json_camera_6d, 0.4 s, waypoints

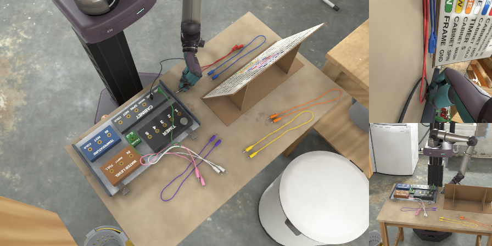R -4 -146 1308, -54 77 32, 68 63 -38, 0, tips 13 37 124, 15 59 127, 6 44 65, -10 40 58, -21 40 52. Base. Camera 1149, -5 -38 -92
{"arm": {"position": [-0.004, -0.146, 1.308], "rotation": [0.496, -0.012, 0.868, 0.676, 0.632, -0.377], "gripper": 0.000, "thumb": [0.013, 0.037, 0.124], "index": [0.015, 0.059, 0.127], "middle": [0.006, 0.044, 0.065], "ring": [-0.010, 0.040, 0.058], "little": [-0.021, 0.040, 0.052]}, "base": [0.000, 0.000, 0.000]}

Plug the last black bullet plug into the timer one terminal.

{"arm": {"position": [-0.007, -0.167, 1.251], "rotation": [0.495, -0.021, 0.869, 0.676, 0.638, -0.369], "gripper": 0.000, "thumb": [0.015, 0.042, 0.123], "index": [0.017, 0.048, 0.124], "middle": [0.006, 0.045, 0.064], "ring": [-0.010, 0.043, 0.057], "little": [-0.021, 0.041, 0.051]}, "base": [0.000, 0.000, 0.000]}
